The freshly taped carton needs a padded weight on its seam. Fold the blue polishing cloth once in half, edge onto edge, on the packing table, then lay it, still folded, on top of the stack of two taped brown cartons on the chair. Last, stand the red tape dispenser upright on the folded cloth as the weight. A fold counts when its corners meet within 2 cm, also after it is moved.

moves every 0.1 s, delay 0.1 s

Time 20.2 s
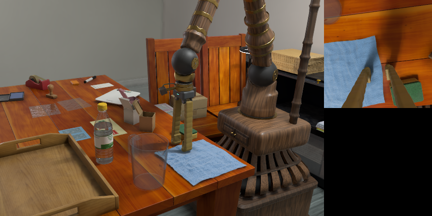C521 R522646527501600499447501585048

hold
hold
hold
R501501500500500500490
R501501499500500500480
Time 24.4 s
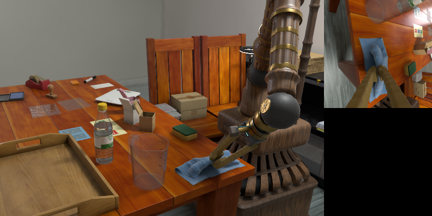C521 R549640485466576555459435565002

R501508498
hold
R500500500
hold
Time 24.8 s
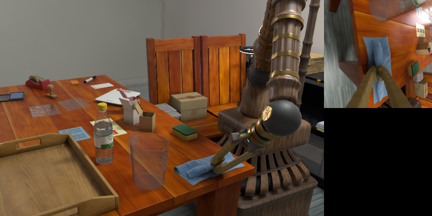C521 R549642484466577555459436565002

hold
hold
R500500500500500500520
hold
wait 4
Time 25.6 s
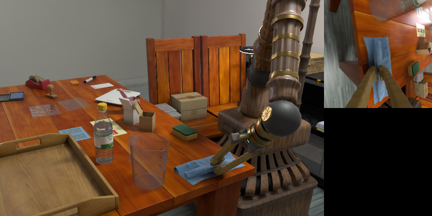C521 R549642484466577555459436565013

hold
hold
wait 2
R504497495
R507493489499500500505
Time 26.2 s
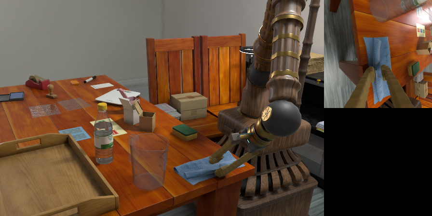C521 R549642484466577555459436565022

R511490486498504500500
R513488486496508501506
R509488494494512502500
R504490505492516502508
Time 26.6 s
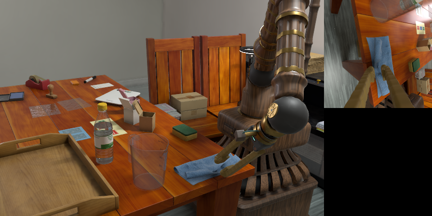C521 R554638478468578554464437569022

R502492509491517501500
R502492509491517501500
R501492509492517502500
R502492509492517502500
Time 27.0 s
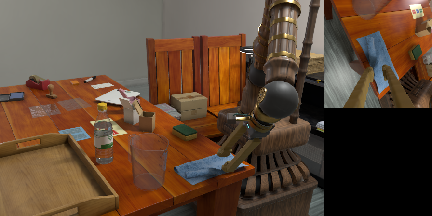C521 R555634482480585550487448584030

R502492509491517501500
R501492509491517501504
R501491508491517502500
R502492509492517502505
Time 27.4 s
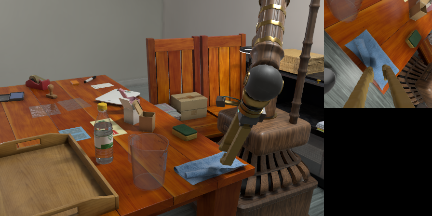C521 R556631485490590542511459591030

R502491509492517502500
R502492509492517502500
R501492508491516502500
R501492509491517501503
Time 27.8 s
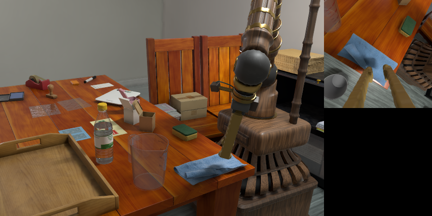C521 R557627489496595532535471589035

R502491509492517501500
R501491509492517502500
R502492509492516502500
R502492508491516502503
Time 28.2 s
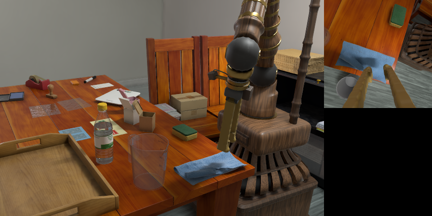C521 R557624493501598520558483580038

R501492508491517502500
R501491509492517502500
R501492508492516502500
R501493507493514501500
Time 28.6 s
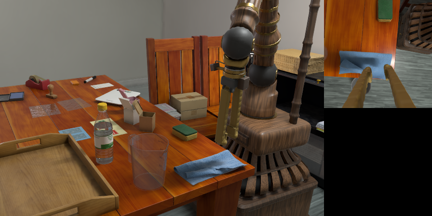C521 R558621497501600507576495564041

R501494505495510501500
R500497503497506501500
hold
R500500501
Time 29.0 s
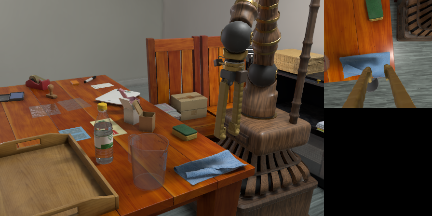C521 R558619498500600500584500554041

hold
hold
R498501499500498500500
R495502497500495500496
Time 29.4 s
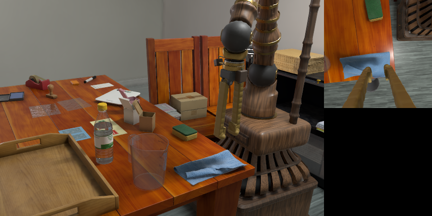C521 R558619499500600500584500554041

R491504495500490500500
R488505493500486500492
R485506491500484500500
R484507490500482500487
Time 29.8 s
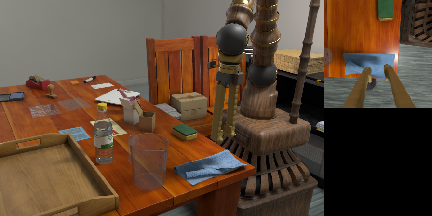C521 R553621495500600500572500570037

R484509490500481500500
R483508490499482501494
R483508491499482501500
R483508491500481500495
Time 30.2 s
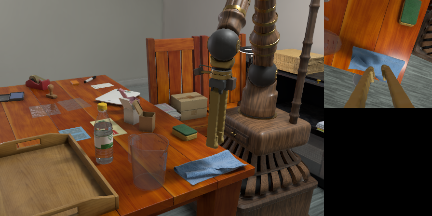C521 R546624492500600500553500585023

R483507490500481500500
R483508490500482500495
R483508490499482501500
R483508491499481501495
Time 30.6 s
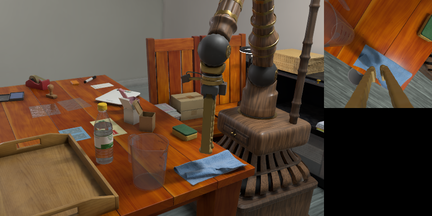C521 R538628487501600500523500597014

R483508491500481500500
R484507490500482500500
R484508490500482501500
R483508490500481501491
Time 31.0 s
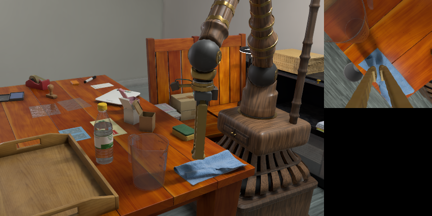C521 R531632482500600500495500600009

R483510491500482500500
R485513491499484500500
R491521494499489501500
R496525496
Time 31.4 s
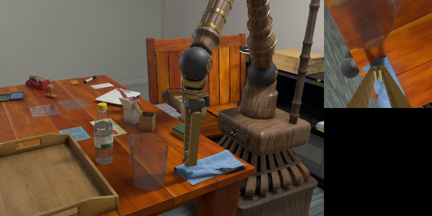C521 R525637479501600500473500596000

R500520496
R502511494500500500500
R503504491
R504500488
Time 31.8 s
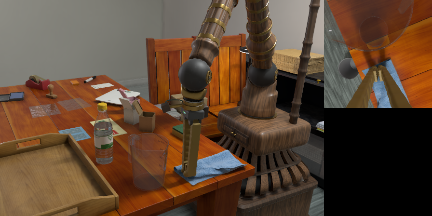C521 R525645476500600500471500596000

R504497487
R504497486
R505496484
R505494483
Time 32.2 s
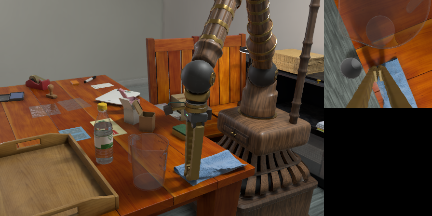C521 R527643470500600500471500596000

R505493483
R505491483499500500510
R506487485499498500500
R508482489500495500536
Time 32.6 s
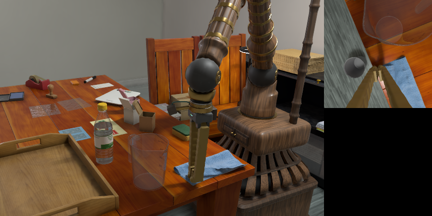C521 R529639463500600500470500595000

R509477497500491500500
R509475505500488500540
R507480508500489500540
R505487505500493499500
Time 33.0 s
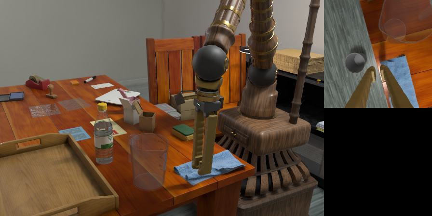C521 R533630463500600500456500590024

R502493502500497499500
R500498501500499500500
hold
hold
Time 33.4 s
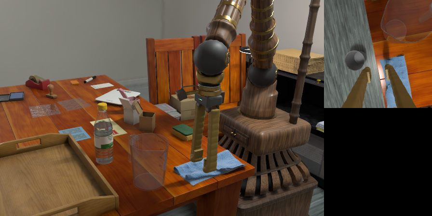C521 R534628464500600500453500588047

R497502504500501500492
R494504511500503500469
R489508522500505500500
R485513530500507500460
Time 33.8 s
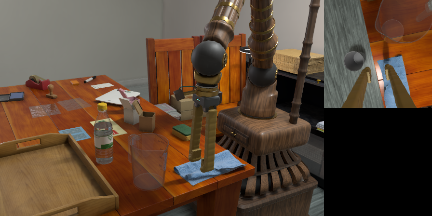C521 R531630469500600500457500590040

R484520531500507500460
R486526527500506500500
R492526516
R497521506
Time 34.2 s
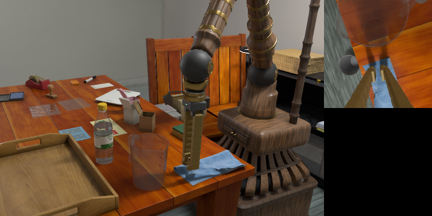C521 R525639479500600499465501594010

R501514499
R503508494
R504503490
R504500488
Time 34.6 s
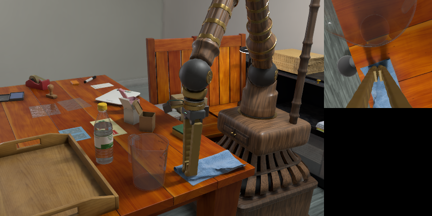C521 R526645477500600500465500594000

R504499488
R504499488
R505499488
R505499488
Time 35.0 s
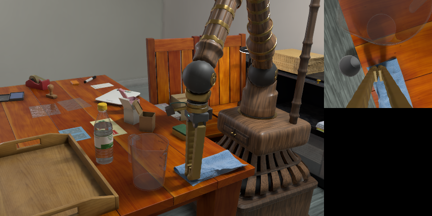C521 R528645472500600500465500594000

R505499488
R504499488
R504499488
R504499488
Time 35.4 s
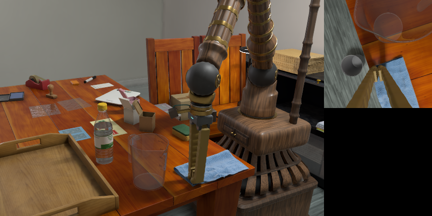C521 R530644467500600500465500594000

R505498487
R505497487500500500510
R506493487500499500508
R506488490500497500535
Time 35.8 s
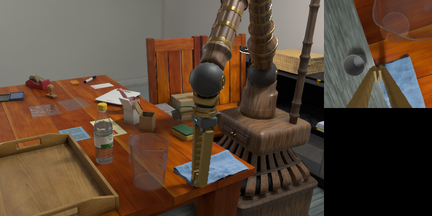C521 R532643461500600500464500593000

R504478498500495500500
R503472506500493500540
R502475507499493500540
R502483505500495500500
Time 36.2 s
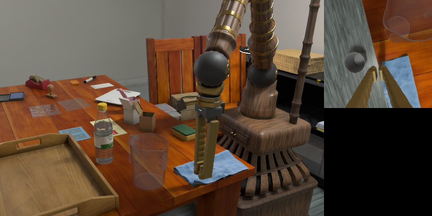C521 R534633462500600500456500590009

R501492503500497499500
hold
R500499501500500500500
R500500500
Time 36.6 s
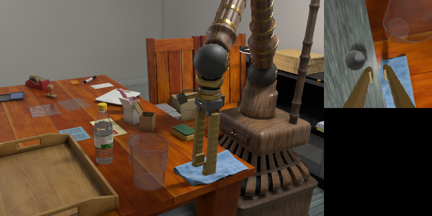C521 R534631463500600500453501588038

hold
hold
hold
R499500503500502500495
R497501506500505500479
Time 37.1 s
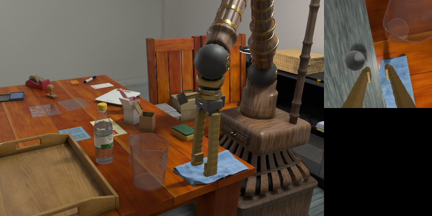C521 R534631463500600500454500589046

R494503511500508500500
R492506516500512500462
R490507519500514500500
R490508518500515500460
